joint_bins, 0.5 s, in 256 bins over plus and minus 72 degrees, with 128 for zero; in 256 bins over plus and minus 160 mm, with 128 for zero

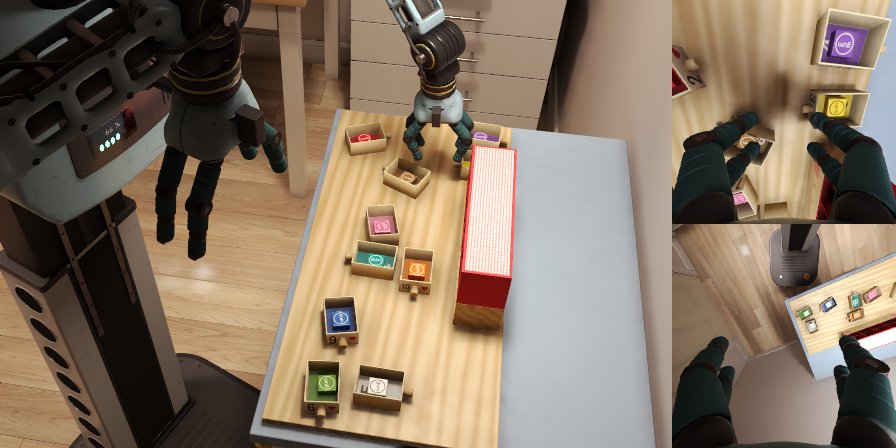R joints 131 38 -92 113 129 -98 -13, 335 -92 1312, 0 0 -100, 0 100 0, 112, tips 19 -66 131, 19 66 131, -19 66 131, -19 -66 131. L joints 44 97 -90 103 -103 40 37, 297 515 879, 8 5 -100, 92 38 9, 54, tips 19 36 131, 19 -35 131, -19 -35 131, -19 35 131. Torso joints 831. Base. Camera 718 -492 1873, -36 56 -74, 85 53 -1

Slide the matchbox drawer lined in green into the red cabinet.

128 128 128 128 128 128 128 255 128 128 128 128 128 128 128 128 128 128 128 128 127 111 132 154 92 155 183 125 128 128 128 128 128 128 128 128 128 128 128 128 128 128 128 128
